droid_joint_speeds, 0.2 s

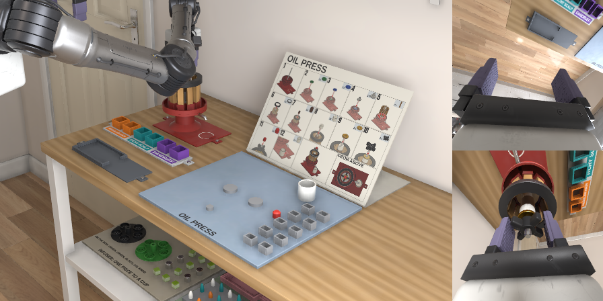R joints 58 23 -41 72 49 -109 146, 639 -234 206, 0 0 -100, -89 46 0, 51. L joints 98 14 -81 113 101 -97 94, 378 -30 387, 0 0 -100, -12 -99 0, 94. Torso joints 461. Base. Camera -989 -1202 837, 80 41 -44, 46 -89 1

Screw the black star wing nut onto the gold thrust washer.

[0.00, 0.00, 0.00, 0.00, -0.01, 0.00, 0.03, 0.32, 0.00, 0.00, 0.00, 0.00, 0.00, 0.00, 0.00, 0.00, 0.000, 0.000, 0.000, 0.00]
